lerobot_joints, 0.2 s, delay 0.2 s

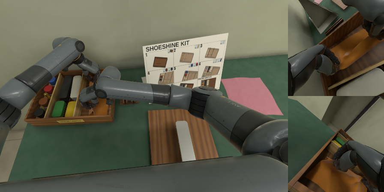R joints 49 11 -68 84 64 -47 -21, 454 218 62, 0 12 -99, -2 99 12, 0, tips 17 44 121, 24 57 124, 6 54 123, -14 43 57. L joints 46 42 -46 71 78 -75 -62, 623 237 61, 2 29 -96, -4 96 29, 0, tips 18 -43 122, 24 -56 125, 6 -54 124, -14 -43 57. Torso joints 720. Base. Head -6 58. Camera 118 -6 660, 52 -5 -85, -10 -100 0
{"right_j1.pos": 49.1, "right_j2.pos": 11.1, "right_j3.pos": -68.3, "right_j4.pos": 83.6, "right_j5.pos": 63.6, "right_j6.pos": -47.0, "right_j7.pos": -21.5, "right_grip.pos": 0, "right_thumb_x.pos": 16.8, "right_thumb_y.pos": 43.5, "right_thumb_z.pos": 121.4, "right_index_x.pos": 24.4, "right_index_y.pos": 56.9, "right_index_z.pos": 124.2, "right_middle_x.pos": 5.6, "right_middle_y.pos": 54.2, "right_middle_z.pos": 123.1, "right_ring_x.pos": -13.6, "right_ring_y.pos": 43.1, "right_ring_z.pos": 56.5, "left_j1.pos": 46.3, "left_j2.pos": 41.8, "left_j3.pos": -45.9, "left_j4.pos": 70.8, "left_j5.pos": 78.1, "left_j6.pos": -74.8, "left_j7.pos": -62.4, "left_grip.pos": 0, "left_thumb_x.pos": 17.8, "left_thumb_y.pos": -42.8, "left_thumb_z.pos": 122.0, "left_index_x.pos": 24.3, "left_index_y.pos": -56.5, "left_index_z.pos": 124.9, "left_middle_x.pos": 5.6, "left_middle_y.pos": -53.8, "left_middle_z.pos": 124.0, "left_ring_x.pos": -13.5, "left_ring_y.pos": -42.7, "left_ring_z.pos": 56.6, "t1.pos": 720.3, "forward.pos": 0.0, "left.pos": 0.0, "turn_left.pos": 0.0, "pan.pos": -5.7, "tilt.pos": 58.3}

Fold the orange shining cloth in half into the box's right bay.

{"right_j1.pos": 48.3, "right_j2.pos": 8.5, "right_j3.pos": -68.7, "right_j4.pos": 79.2, "right_j5.pos": 64.7, "right_j6.pos": -43.5, "right_j7.pos": -24.9, "right_grip.pos": 0, "right_thumb_x.pos": 20.1, "right_thumb_y.pos": 61.9, "right_thumb_z.pos": 113.2, "right_index_x.pos": 23.5, "right_index_y.pos": 44.5, "right_index_z.pos": 119.2, "right_middle_x.pos": 5.6, "right_middle_y.pos": 46.5, "right_middle_z.pos": 119.0, "right_ring_x.pos": -13.5, "right_ring_y.pos": 43.1, "right_ring_z.pos": 56.5, "left_j1.pos": 46.6, "left_j2.pos": 41.1, "left_j3.pos": -48.0, "left_j4.pos": 69.0, "left_j5.pos": 75.3, "left_j6.pos": -74.3, "left_j7.pos": -62.5, "left_grip.pos": 0, "left_thumb_x.pos": 19.8, "left_thumb_y.pos": -62.7, "left_thumb_z.pos": 112.7, "left_index_x.pos": 23.4, "left_index_y.pos": -42.6, "left_index_z.pos": 119.4, "left_middle_x.pos": 5.6, "left_middle_y.pos": -43.9, "left_middle_z.pos": 118.7, "left_ring_x.pos": -13.4, "left_ring_y.pos": -42.9, "left_ring_z.pos": 57.1, "t1.pos": 720.4, "forward.pos": 0.0, "left.pos": 0.0, "turn_left.pos": 0.0, "pan.pos": -5.5, "tilt.pos": 58.3}
